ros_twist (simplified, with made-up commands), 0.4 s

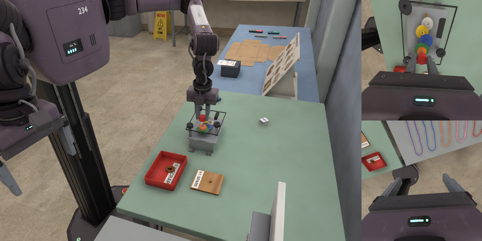R 416 -357 360, 0 0 -100, 0 -100 0, 110. L 448 226 137, 0 0 -100, 98 21 0, 27. Base. Camera 845 -512 711, -46 68 -58, 85 53 -5

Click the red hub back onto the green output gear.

right_twist: {linear: {x: 0.002, y: -0.001, z: -0.001}, angular: {x: 0.00, y: 0.00, z: 0.00}}
right_gripper: {position: 0.110}
left_twist: {linear: {x: -0.002, y: 0.006, z: -0.015}, angular: {x: 0.00, y: 0.00, z: 0.00}}
left_gripper: {position: 0.000}
cmd_vel: {linear: {x: 0.000, y: 0.000}, angular: {z: 0.000}}
